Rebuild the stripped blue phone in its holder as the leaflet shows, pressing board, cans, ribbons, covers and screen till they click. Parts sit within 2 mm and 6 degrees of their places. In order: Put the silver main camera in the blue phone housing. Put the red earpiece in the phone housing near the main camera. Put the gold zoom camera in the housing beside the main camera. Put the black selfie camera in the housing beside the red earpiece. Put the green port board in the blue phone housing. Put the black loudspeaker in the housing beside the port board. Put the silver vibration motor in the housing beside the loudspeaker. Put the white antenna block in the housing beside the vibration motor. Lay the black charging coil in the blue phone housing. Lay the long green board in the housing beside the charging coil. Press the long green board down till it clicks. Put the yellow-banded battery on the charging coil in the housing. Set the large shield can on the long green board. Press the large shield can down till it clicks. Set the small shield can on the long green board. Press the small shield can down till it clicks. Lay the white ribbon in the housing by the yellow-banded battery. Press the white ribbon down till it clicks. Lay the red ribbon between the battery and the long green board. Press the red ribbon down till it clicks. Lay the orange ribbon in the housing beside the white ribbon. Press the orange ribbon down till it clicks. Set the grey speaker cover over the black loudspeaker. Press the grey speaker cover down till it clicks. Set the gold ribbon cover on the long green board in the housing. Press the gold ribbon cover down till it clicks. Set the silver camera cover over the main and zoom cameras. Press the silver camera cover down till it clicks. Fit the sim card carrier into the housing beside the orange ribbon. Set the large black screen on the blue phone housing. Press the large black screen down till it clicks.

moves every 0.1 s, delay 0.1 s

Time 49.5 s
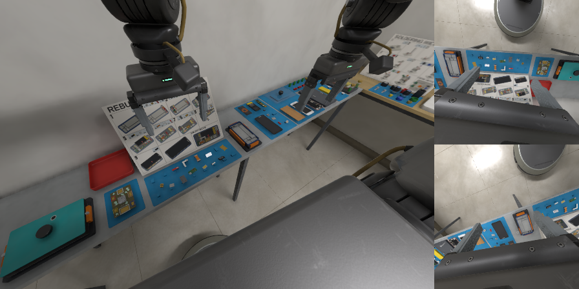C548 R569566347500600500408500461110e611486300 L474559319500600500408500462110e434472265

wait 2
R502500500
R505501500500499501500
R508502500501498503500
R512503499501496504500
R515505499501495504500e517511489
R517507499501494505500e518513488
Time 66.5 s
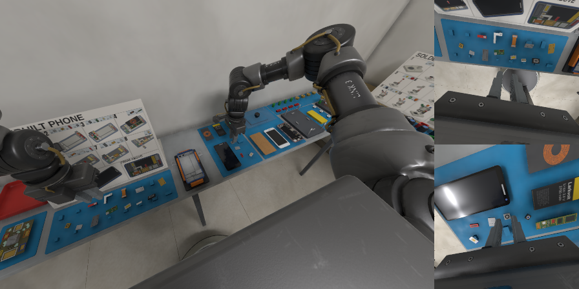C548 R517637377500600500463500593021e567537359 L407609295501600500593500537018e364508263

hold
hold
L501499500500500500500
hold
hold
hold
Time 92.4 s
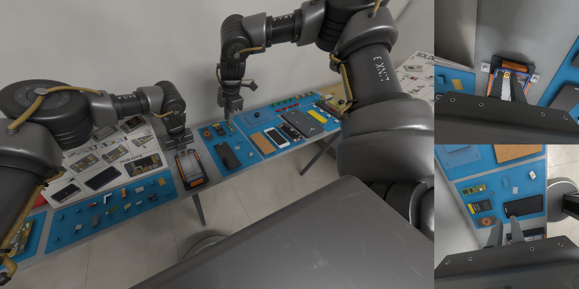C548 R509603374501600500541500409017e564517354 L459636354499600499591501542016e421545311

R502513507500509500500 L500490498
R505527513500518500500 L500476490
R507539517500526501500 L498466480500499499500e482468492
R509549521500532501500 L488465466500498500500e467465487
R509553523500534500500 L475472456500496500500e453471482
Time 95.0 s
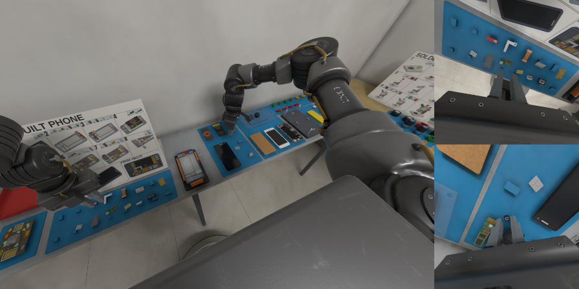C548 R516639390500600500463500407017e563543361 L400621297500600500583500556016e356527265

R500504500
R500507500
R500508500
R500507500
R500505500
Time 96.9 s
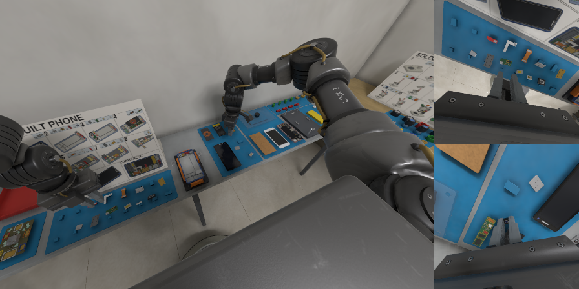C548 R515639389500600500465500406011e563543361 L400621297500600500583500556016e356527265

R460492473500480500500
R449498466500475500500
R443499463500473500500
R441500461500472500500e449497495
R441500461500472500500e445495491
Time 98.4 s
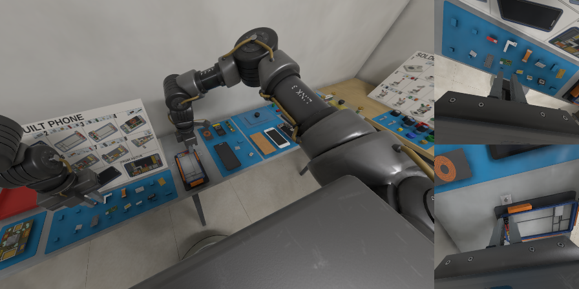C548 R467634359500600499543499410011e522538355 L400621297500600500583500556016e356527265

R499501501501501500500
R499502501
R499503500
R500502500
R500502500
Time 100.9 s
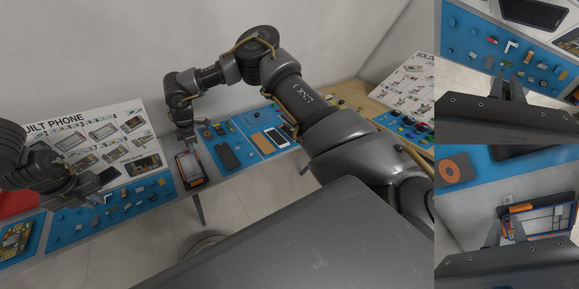C548 R469629361500600500542500409039e526533356 L399626297500600500583500556016e354532265

R539474531e537477504 L493534499500501500500
R546484537 L494527498500501500500
R548493537 L496517499
R548498537 L498507500
R548499538 L500503500
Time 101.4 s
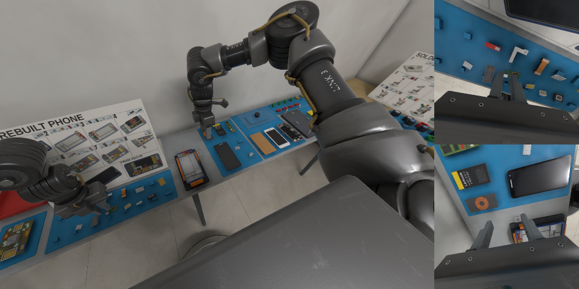C548 R489620376500600500542500409060e545527358 L396639296500600499584500554016e353541266

R548500538500500500500
R547500537e528500501
R545500535e523499500
R538500531
R529500523
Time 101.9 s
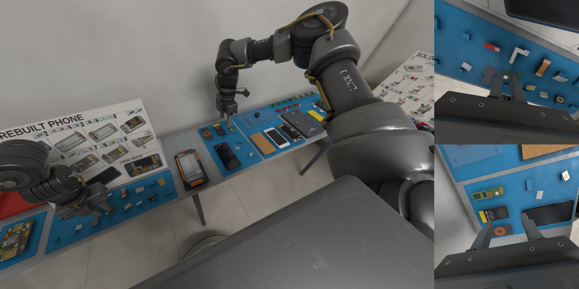C548 R512620394500600500542500409060e558528358 L396640296500600500584500554016e353541266

R518500514e510509502
R509500506
R503500502
hold
hold
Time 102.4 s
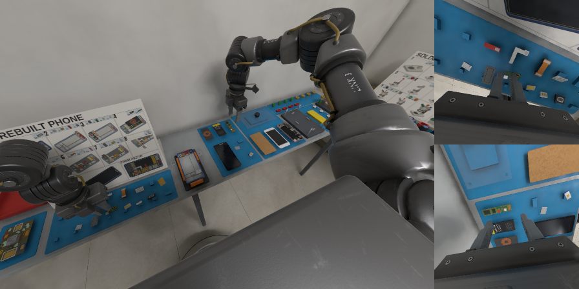C548 R519620399500600500542500409060e561530358 L396640296500600500584500554016e353541266

hold
hold
hold
L500501500500501500500
L499504500
L499507500
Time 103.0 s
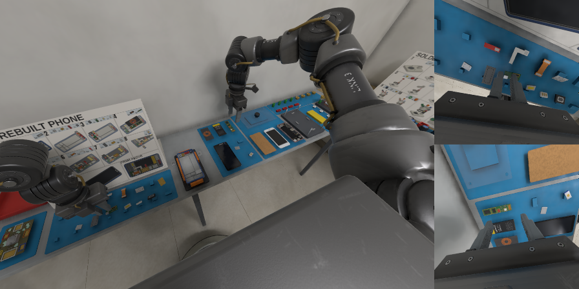C548 R519620399500600500542500409060e561530359 L396640296500600500584500553016e353541266

L500508500
L500506500
L501504499
L500502499
hold
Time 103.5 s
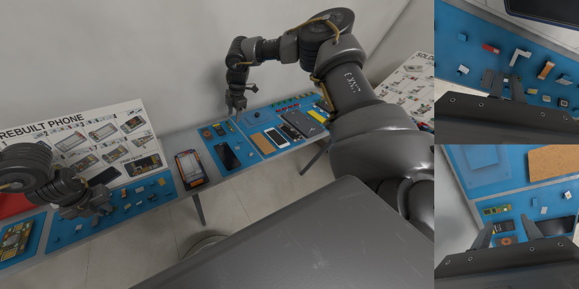C548 R519620399500600500542500409060e561530359 L396643296500600500584500554016e353543266

hold
hold
L500500500501500500493
hold
hold
hold
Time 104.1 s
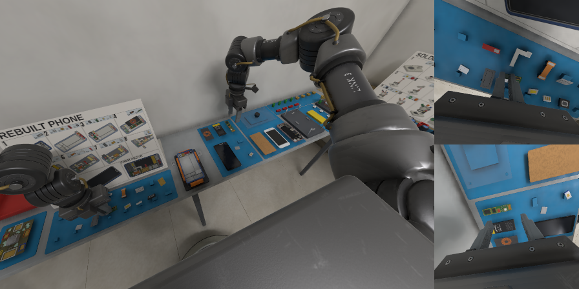C548 R519620399500600500542500409060e561530359 L396643296500600500584500554010e352544266

L501499500500500500497
hold
hold
L500500500
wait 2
L501495500
L504489501
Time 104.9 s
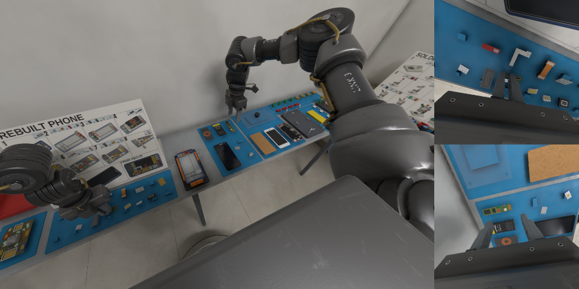C548 R519620399500600500542500409060e561530359 L396643296500600500584500554009e352543266

L513481506500501500500e509483510
L525477510
L540481517499502500500
L551490521499503500500
L558497524500503500500
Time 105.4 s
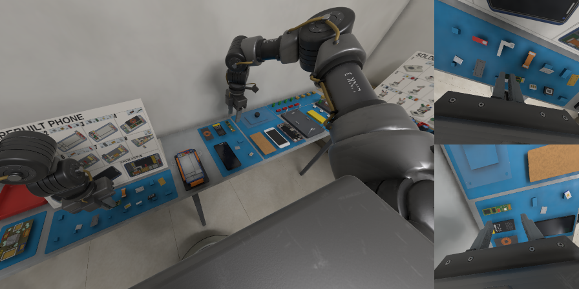C548 R519620399500600500542500409060e561530359 L407634301500600500585500552009e362536278

L560499524500503500500e550497549
L560499524500503500500
L561500524500503500500
L561500524500503499500
L560500525500503499500
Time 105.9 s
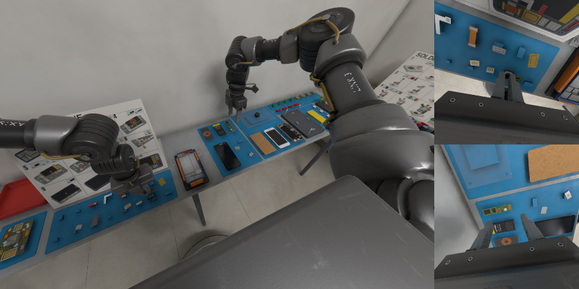C548 R518620399500600500542500409060e561530359 L437634312500600500588501547009e388537299

L560500525501503500500e557501527
L559500524501503500500e559500523
L556499522501503500500
L550499520500503499500
R500500500 L536500515
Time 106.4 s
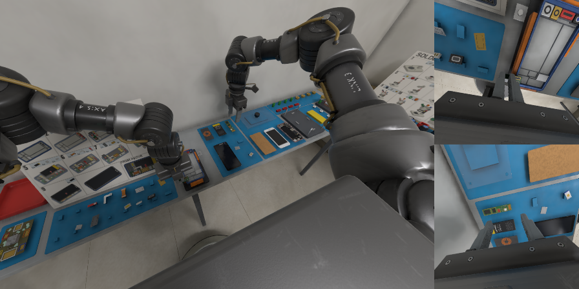C548 R518620399500600500542500409060e561530358 L463634322500600500590500543009e410537308

L523500510
L511500504
L503500501
hold
hold
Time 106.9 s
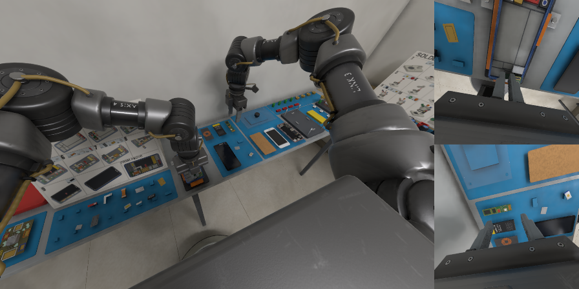C548 R519620399500600500542500409060e561530359 L474634327500600500591500542009e421539310

L500500500
hold
hold
L500501500500501500500
L499502501
L499504501
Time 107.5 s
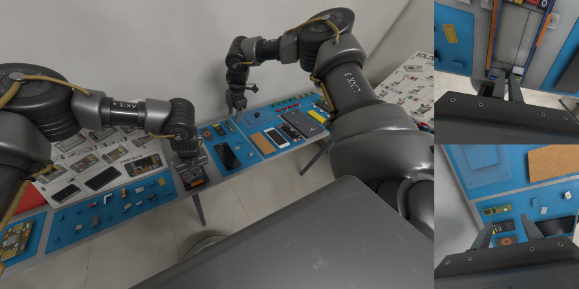C548 R519620399500600500542500409060e561530359 L474634327500600500591500541009e421539310

L500505500
L500505500
L500504500
hold
hold
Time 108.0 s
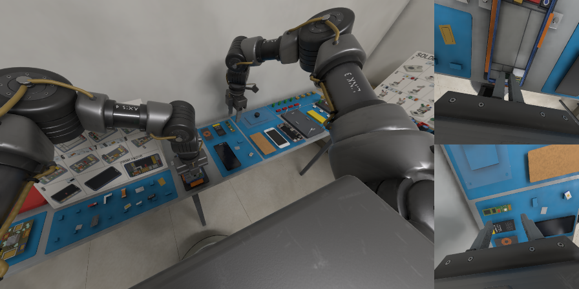C548 R519620399500600500542500409060e561530359 L474636327500600500591500541009e421540310

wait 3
L500500499501501501500
hold
hold
L500500499
hold
hold
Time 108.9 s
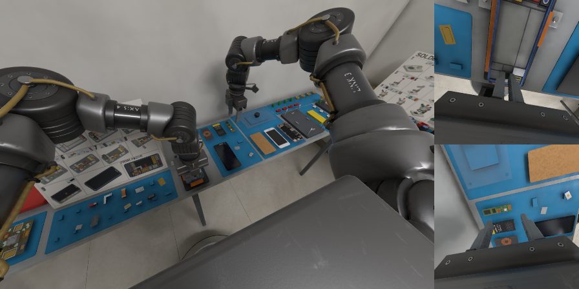C548 R519620399500600500542500409060e561530359 L474636326500600501592500540009e422540310

hold
L500500500500499500505
hold
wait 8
L500496500
L500493500500500500486
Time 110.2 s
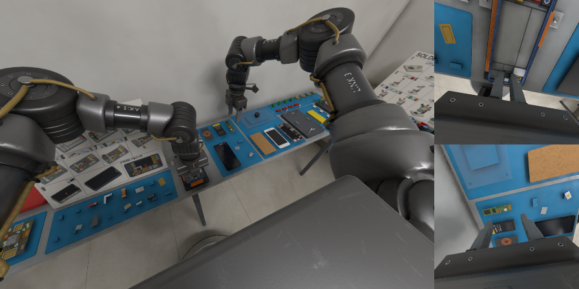C548 R519620399500600500542500409060e561530359 L474636327500600501591500541014e422540310

L500493500
L500497500
hold
L501501500
L501503500
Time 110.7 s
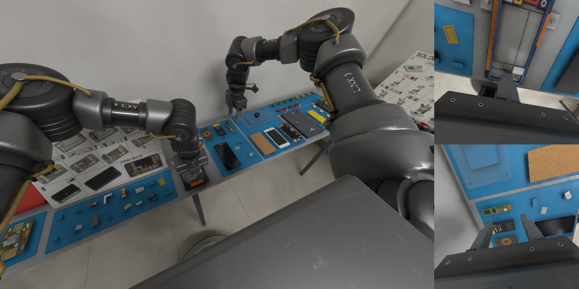C548 R519620399500600500542500409060e561530359 L474634327500600501591500541000e422539310

L500505500
L499505500
L499504500
L500502500
hold
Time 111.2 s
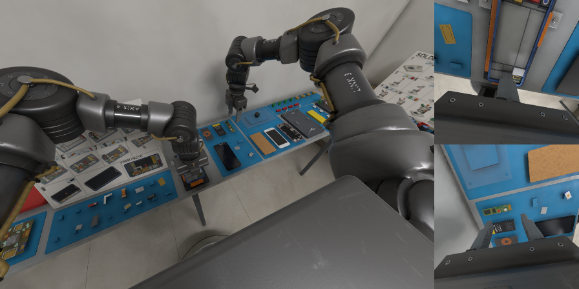C548 R519620399500600500542500409060e561530358 L474636327500600500591500541000e422540310

hold
hold
L500500499499501500500
hold
hold
hold
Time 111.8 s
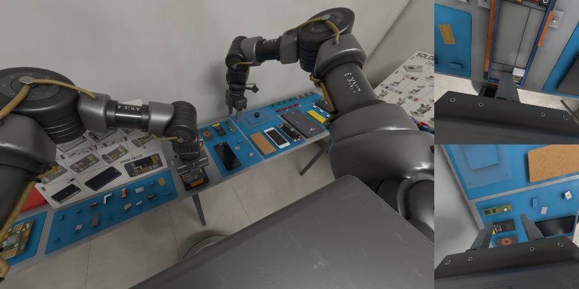C548 R519620399500600500542500409060e561530359 L474636327499600500592501540000e422540310

L500497500
L501494499
L504492493
L506494487
L505496489
hold
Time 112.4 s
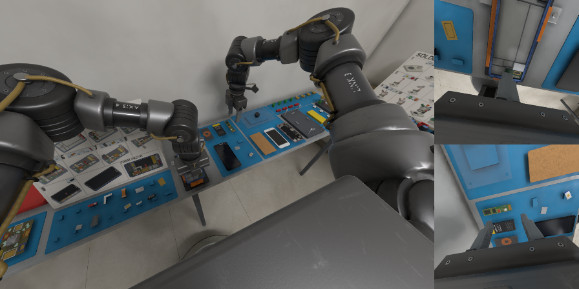C548 R519620399500600500542500409060e561530358 L475634324499600500592501540000e422539310

hold
hold
hold
hold
L493500497500500500534
L483500493
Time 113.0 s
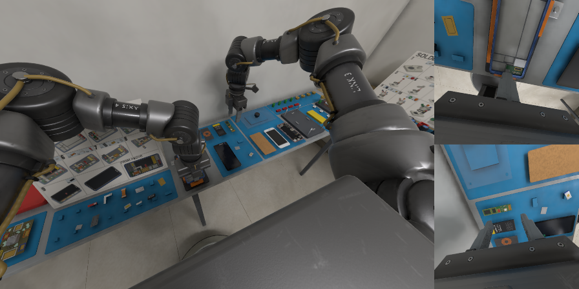C548 R519620399500600500542500409060e561530359 L476634323499600500592501540000e422539310

L466501487500499500500
L453503483500498500500e454495489
L441505478500498500500
L438506477500498500500
L438507476500498501500
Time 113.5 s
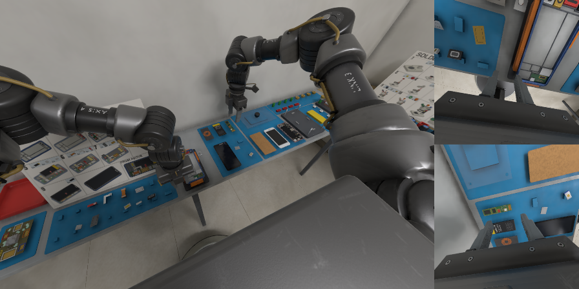C548 R519620399500600500542500409060e561530358 L455635316499600500591501542034e400537304

L444507479499498501500
L458506484
L473504490500499500500
L487502495
hold
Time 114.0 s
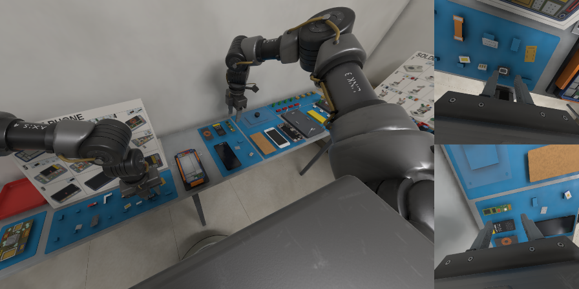C548 R519620399500600500542500409060e561530359 L434638308499600500590501545034e382539296

hold
hold
hold
hold
L500501500500500499500
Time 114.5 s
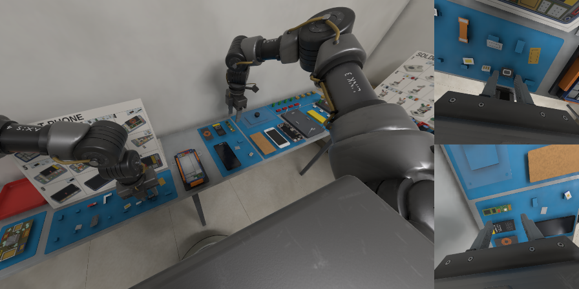C548 R519620399500600500542500409060e561530358 L434638308499600500590501545034e382539296

L500503500501500498500
L500505500
L500505500
L500504500
L500503500
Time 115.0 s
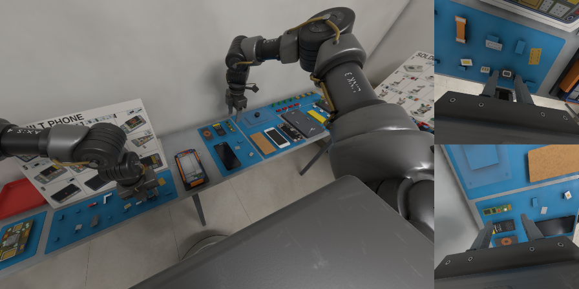C548 R519620399500600500542500409060e561530359 L434639308501600501589499545034e381541295

hold
hold
L500500499500499500492
hold
L500500500500500500500
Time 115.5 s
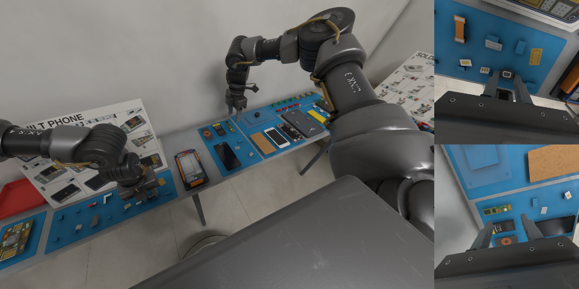C548 R519620399500600500542500409060e561530358 L434640308501600501589499545028e381542296

L500500500500500500497
hold
hold
L500497500
L500493500
L499488501502500501500e502486499
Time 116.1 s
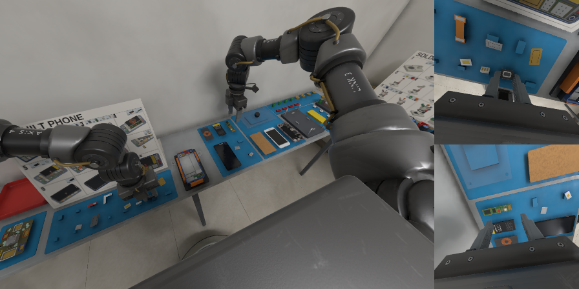C548 R519620399500600500542500409060e561530358 L434639308501600501589499545027e381541295

L499486501505500503500
L498491504512500507500
L497500507518500510500
L496509510525500514500e547498526
L496514510527501515500e567500533
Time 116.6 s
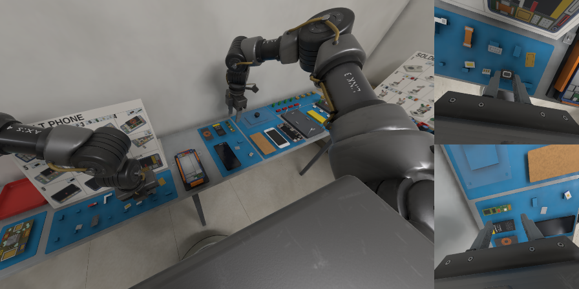C548 R519620399500600500542500409060e561530359 L432637311489597523589500546027e390537300

L497513509522501512500e574500530
L498509506515500508500e561500521
L498505503508500504500e537500511
L499505500e516504504
Le503502501
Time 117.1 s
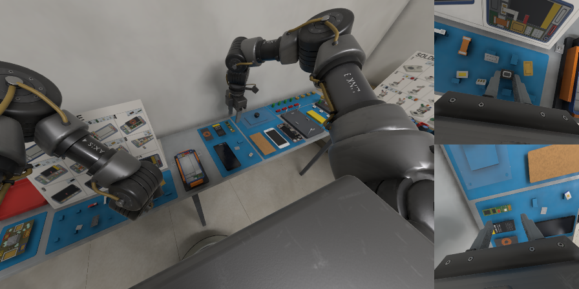C548 R519620399500600500542500409060e561530359 L431642313478587545590500544027e414537309

L500501500500500500507
hold
hold
hold
hold
hold
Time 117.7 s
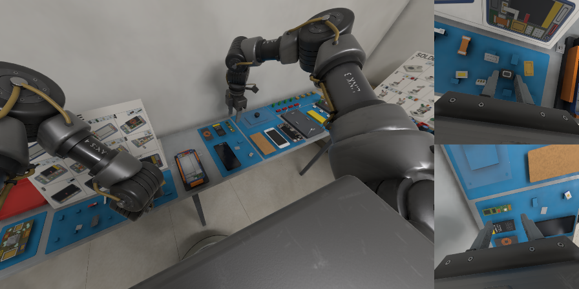C548 R519620399500600500542500409060e561530359 L431642313478587545590500544034e414538309

L500499500
L501495498
L501491496499500500500
L501487496497500499500
L500487499493499497500
L499494502486500493500
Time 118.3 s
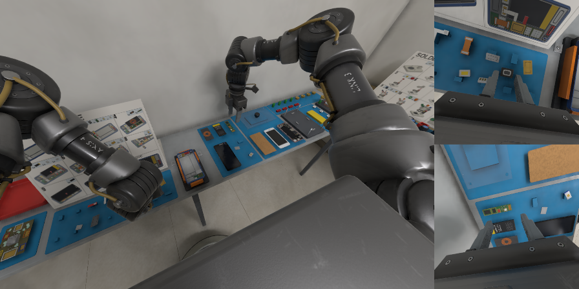C548 R519620399500600500542500409060e561530359 L432638312479588543590500544034e411533307

L498501503479500489500
L497507504474500486500
L498509504475500486500
L499508503480500489500
L501505501487501492500
